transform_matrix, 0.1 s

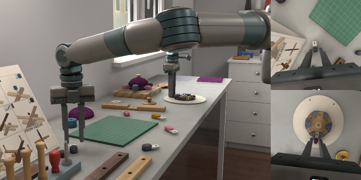R 626 -123 827, 0 0 -100, -20 98 0, 27. L 524 699 846, 0 0 -100, -62 -78 0, 34. Base. Camera -184 1384 1195, 56 -80 -20, -82 -57 -1
right matrix: -0.979 -0.203 -0.001 0.626 -0.203 0.979 -0.002 -0.123 0.001 -0.002 -1.000 0.827; gripper: 0.027
left matrix: 0.782 -0.623 -0.003 0.524 -0.623 -0.782 0.004 0.699 -0.005 -0.001 -1.000 0.846; gripper: 0.034
base: 0.000 0.000 0.000

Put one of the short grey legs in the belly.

right matrix: -0.979 -0.203 0.000 0.629 -0.203 0.979 -0.002 -0.145 0.001 -0.002 -1.000 0.864
left matrix: 0.768 -0.641 -0.005 0.527 -0.641 -0.768 0.002 0.699 -0.006 0.002 -1.000 0.825
